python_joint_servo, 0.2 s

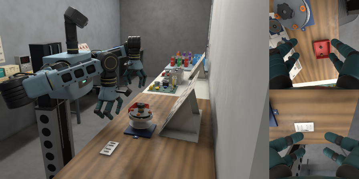R joints 113 88 -95 122 -80 104 -44, 362 -364 184, 0 0 -100, -19 -98 0, 37, tips 19 -26 111, 19 26 111, -19 26 111, -19 -26 110. L joints 105 16 -82 96 -75 100 -121, 401 -8 226, 1 -1 -100, -92 40 -1, 70, tips 18 43 131, 19 -43 131, -19 -43 131, -19 43 131. Torso joints 643. Base. Camera 570 -1043 517, -15 94 -30, 99 16 0
right.servo_j([1.971, 1.544, -1.663, 2.134, -1.395, 1.821, -0.766])
right.gripper.move(0.037)
right.move_thumb(0.019, -0.026, 0.111)
right.move_index(0.019, 0.026, 0.111)
right.move_middle(-0.019, 0.026, 0.111)
right.move_ring(-0.019, -0.026, 0.110)
left.servo_j([1.826, 0.283, -1.429, 1.679, -1.311, 1.740, -2.113])
left.gripper.move(0.070)
left.move_thumb(0.018, 0.043, 0.131)
left.move_index(0.019, -0.043, 0.131)
left.move_middle(-0.019, -0.043, 0.131)
left.move_ring(-0.019, 0.043, 0.131)
torso.move(0.643)
base.move(0.000, 0.000, 0.000)

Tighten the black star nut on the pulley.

right.servo_j([1.971, 1.543, -1.663, 2.133, -1.397, 1.821, -0.766])
right.gripper.move(0.036)
right.move_thumb(0.018, -0.026, 0.111)
right.move_index(0.019, 0.027, 0.111)
right.move_middle(-0.019, 0.027, 0.111)
right.move_ring(-0.019, -0.027, 0.110)
left.servo_j([1.828, 0.443, -1.428, 1.859, -1.270, 1.742, -1.843])
left.move_middle(-0.019, -0.044, 0.131)
